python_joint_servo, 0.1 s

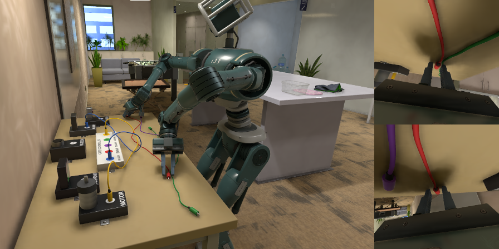R joints 95 68 -128 113 -147 76 -57, 447 -460 16, 39 -58 -71, 84 55 1, 27. L joints 95 36 -130 116 -119 98 -18, 397 300 18, 18 68 -71, -97 25 -1, 20. Torso joints 401. Base. Camera 606 1064 460, -32 -89 -32, -94 33 2
right.servo_j([1.655, 1.190, -2.240, 1.965, -2.572, 1.335, -1.002])
right.gripper.move(0.027)
left.servo_j([1.665, 0.626, -2.262, 2.029, -2.079, 1.713, -0.309])
left.gripper.move(0.020)
torso.move(0.401)
base.move(0.000, 0.000, 0.000)

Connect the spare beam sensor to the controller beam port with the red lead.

right.servo_j([1.655, 1.188, -2.240, 1.960, -2.562, 1.331, -1.009])
right.gripper.move(0.000)
left.servo_j([1.666, 0.631, -2.262, 2.029, -2.078, 1.705, -0.313])
left.gripper.move(0.000)
torso.move(0.400)
